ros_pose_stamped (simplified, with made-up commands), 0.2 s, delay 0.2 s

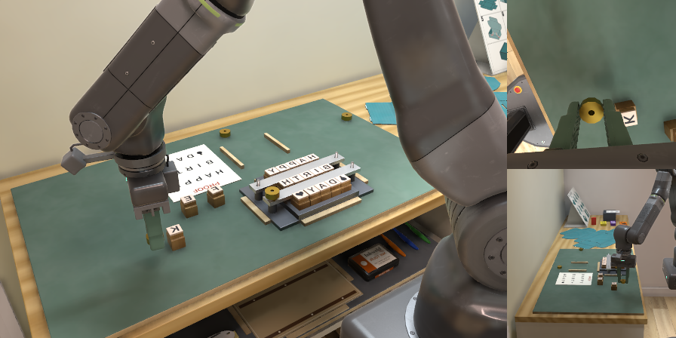R 409 290 82, 0 1 -100, 98 -20 0, 25. Base. Camera -143 423 528, 74 -42 -52, -51 -86 -3
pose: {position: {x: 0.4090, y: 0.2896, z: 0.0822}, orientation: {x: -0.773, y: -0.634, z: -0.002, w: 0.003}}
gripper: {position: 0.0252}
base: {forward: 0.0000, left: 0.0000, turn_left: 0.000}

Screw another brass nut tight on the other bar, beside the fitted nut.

pose: {position: {x: 0.4329, y: 0.2168, z: 0.0998}, orientation: {x: -0.529, y: -0.849, z: 0.001, w: 0.000}}
gripper: {position: 0.0000}
base: {forward: 0.0000, left: -0.0001, turn_left: 0.000}
